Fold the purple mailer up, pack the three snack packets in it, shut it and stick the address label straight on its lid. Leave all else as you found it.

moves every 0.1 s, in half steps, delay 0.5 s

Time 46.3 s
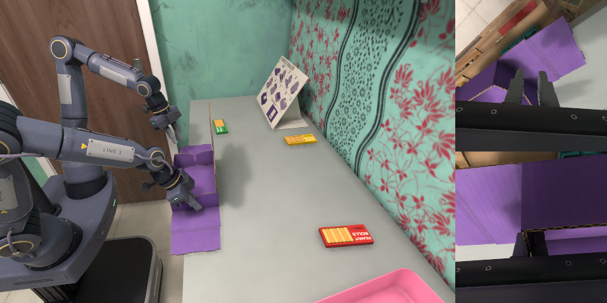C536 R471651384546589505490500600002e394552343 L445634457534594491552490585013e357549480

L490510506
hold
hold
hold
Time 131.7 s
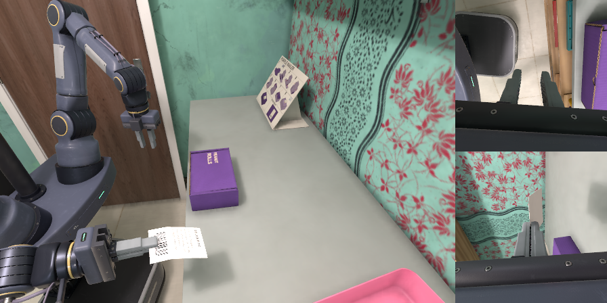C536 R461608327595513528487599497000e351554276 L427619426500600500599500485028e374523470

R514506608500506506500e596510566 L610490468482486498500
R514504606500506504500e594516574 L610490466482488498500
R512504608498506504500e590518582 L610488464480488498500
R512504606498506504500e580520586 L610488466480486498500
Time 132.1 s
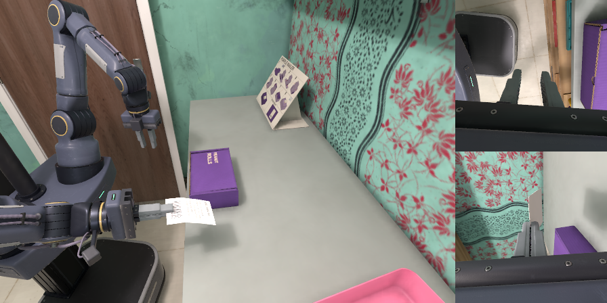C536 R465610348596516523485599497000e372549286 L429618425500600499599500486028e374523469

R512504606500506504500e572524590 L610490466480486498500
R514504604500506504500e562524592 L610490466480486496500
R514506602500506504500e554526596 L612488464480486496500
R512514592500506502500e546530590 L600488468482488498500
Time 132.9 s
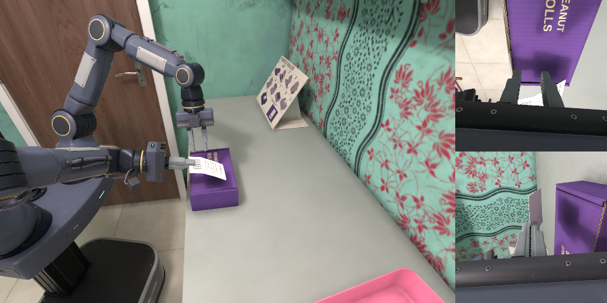C536 R472612394597522513478597497000e408556318 L476615411504596472600497506028e405534461

hold
hold
hold
hold
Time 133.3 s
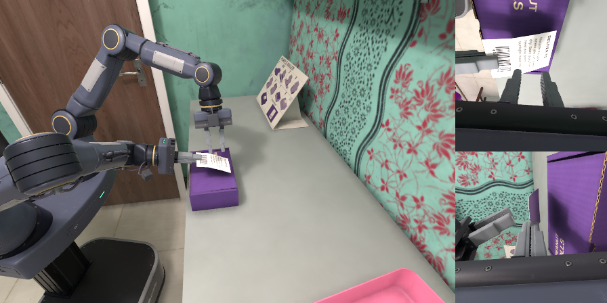C536 R474621408597521511480598497000e419566336 L487613407506594466599498511028e414540459

R498498496 L498498498
R498498494 L498498496
hold
hold
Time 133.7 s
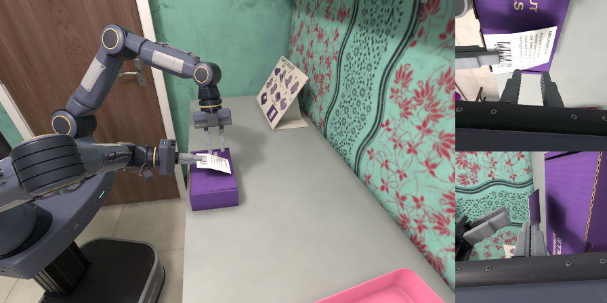C536 R474621408597521511480598497000e419566336 L487613407506594466599497511028e414540459

hold
R496516500 L498520500
R492536500 L498542500
R488544500 L498552500
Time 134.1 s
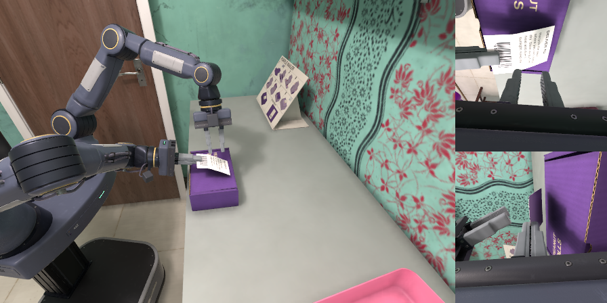C536 R474621407597521511480598497000e419566336 L487613407506594466599497511028e414540458

R488538500e514532508 L498550498
R490526500 L498552498
L498550500
L498536500
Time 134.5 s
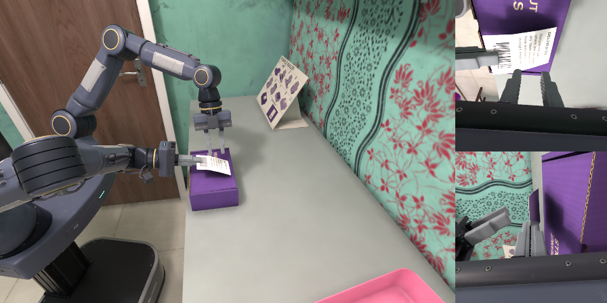C536 R474624407597521511480598497000e419566336 L487617407506594466599497511028e414541458

L498526498
L498520498
L498518500
L498516500
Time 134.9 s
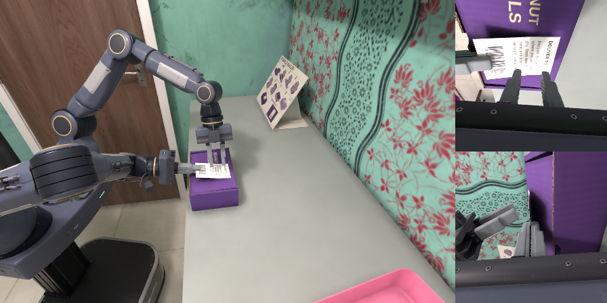C536 R472631407597521511480598497000e422572338 L488628407506594466599497511028e418544458

R500492498502500498514
L498514500
L498514500502500498500
R496500500
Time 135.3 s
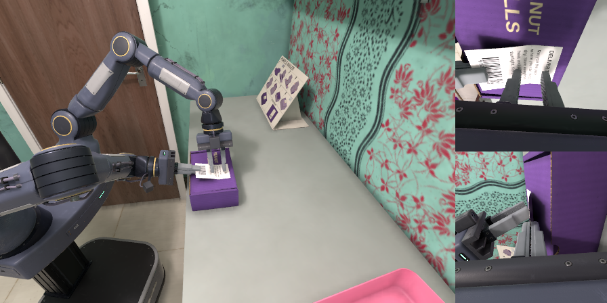C536 R472631407597521511479598497000e422572338 L487633407506594466599497511028e420546459

R494500500
R484498498 L498504498
R474496496
R468496496
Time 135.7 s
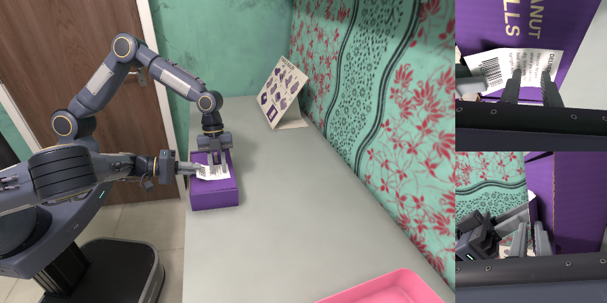C536 R473630407597521511479598498014e422572338 L488635407506594466599497511028e420546459

R470492488
R482470452e482472454
R494446412500502500505e462446410 L498502498502500500500
R498440388500504502500e444434394 L498492498510500502500
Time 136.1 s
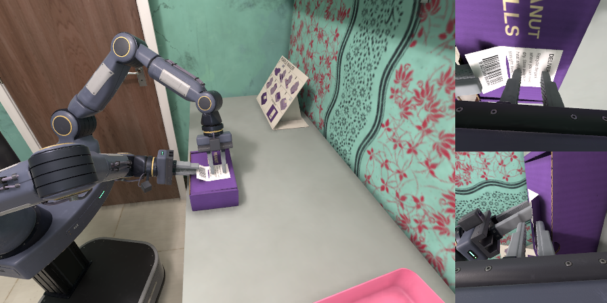C536 R470630407597521511479598498014e422572338 L488635407507594466599497511028e420546458

R498446386500508502515e434436400 L498484500520500502500
R498454380500512502500e426442408 L498486508528498502500
R500460378500514502520e418446416 L494496520532498504500
R500466376500516504500e410448428 L494502526534498504500
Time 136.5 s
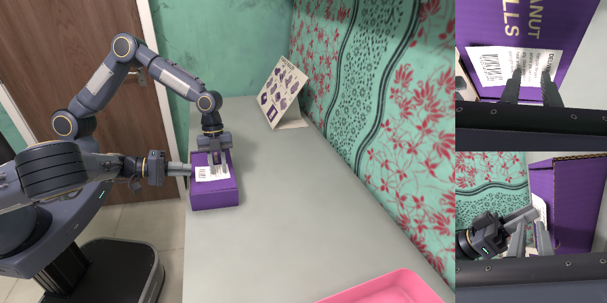C536 R466626400597521511480598498014e420569335 L488635407507594466599497511028e420546458

R500468378500516504510e404450440 L496506526532500504500
R500466376500516504500e398450450 L498512516522500502500
R500466376500516504510e396452464 L498516506
R498468380500516504500e402456480 L498510502
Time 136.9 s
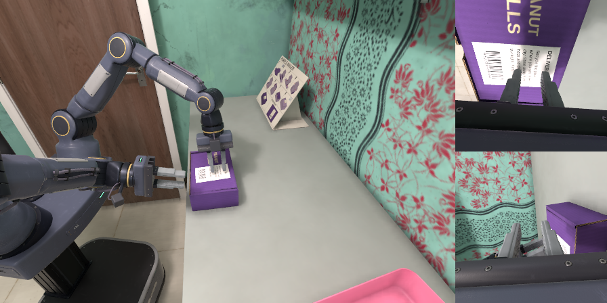C536 R466614372597523503477597500039e401552309 L487633409505599485599497511028e420545450

R498470388500516504500e412462492
R500480426
R500492476
hold
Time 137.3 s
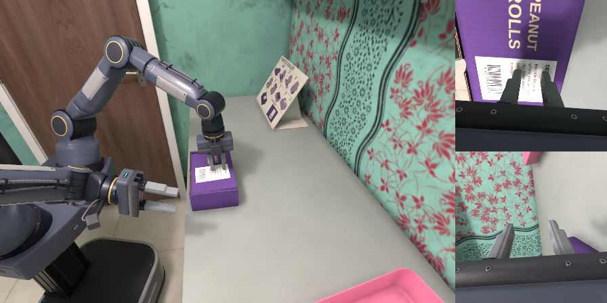C536 R466608348597525493475597502056e385544300 L487635412503600501599497511028e421545445

hold
hold
hold
R498500504
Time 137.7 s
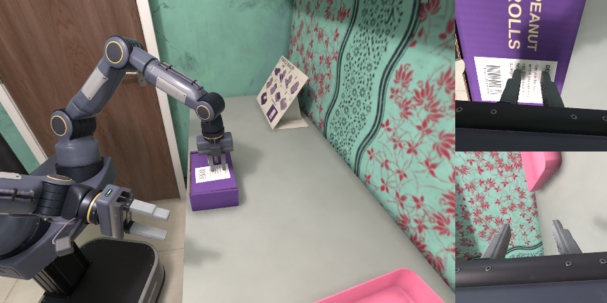C536 R465604329595528486473596505059e367536298 L487635412503600501599497511028e421546445

hold
hold
R498498502
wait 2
L498494502
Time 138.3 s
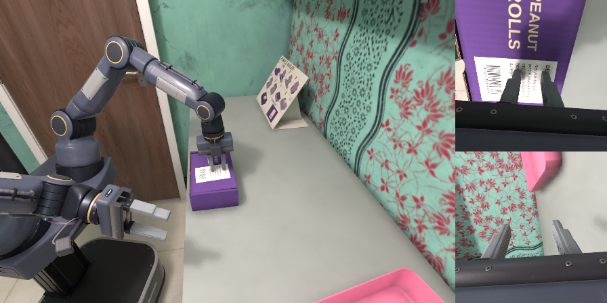C536 R466604330595527485473596505059e367536298 L487635412503600501599497511028e421546445

L498484498
L502486474
L504496452
L502510462
L500516488
L498512502
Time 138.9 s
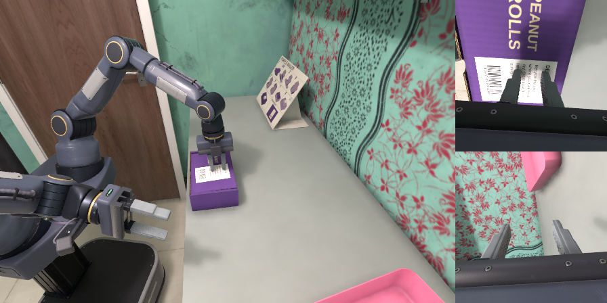C536 R466604330595528485473596505059e367536298 L487635412503600501599497511028e421546445

hold
L498494504
L492484502
L462486498
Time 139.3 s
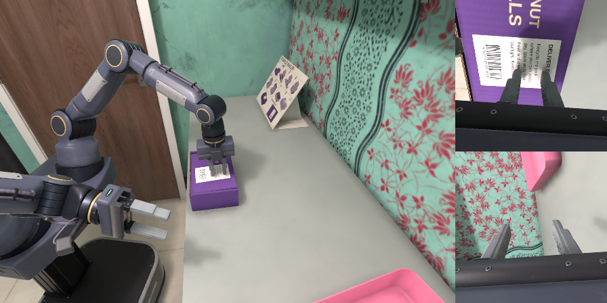C536 R466604330595527485473596505059e367536298 L488635405503600501599497511028e422547440

L432498492
L446510494
L480516500
L498514502
L500504502
